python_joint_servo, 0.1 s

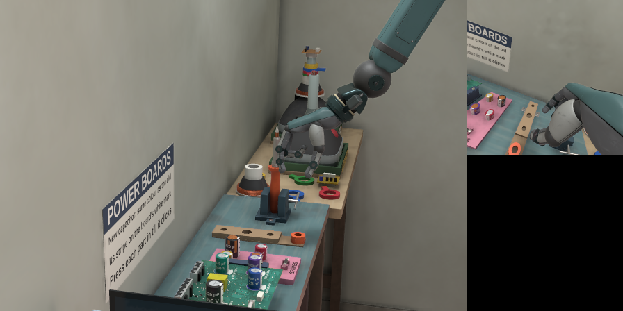R joints 7 17 134 -16 32, 551 -29 149, 24 29 -92, 84 -53 5, 24, tips 15 20 125, 15 74 126, 6 43 73. Torso joints 533. Camera 935 1420 657, -17 -94 -31, -99 17 2
arm.servo_j([0.122, 0.292, 2.336, -0.273, 0.562])
arm.gripper.move(0.024)
arm.move_thumb(0.015, 0.020, 0.125)
arm.move_index(0.015, 0.074, 0.126)
arm.move_middle(0.006, 0.043, 0.073)
torso.move(0.533)

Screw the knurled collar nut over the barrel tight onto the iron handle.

arm.servo_j([0.068, 0.414, 2.355, -0.421, 0.577])
arm.move_thumb(0.016, 0.019, 0.124)
arm.move_middle(0.006, 0.043, 0.074)
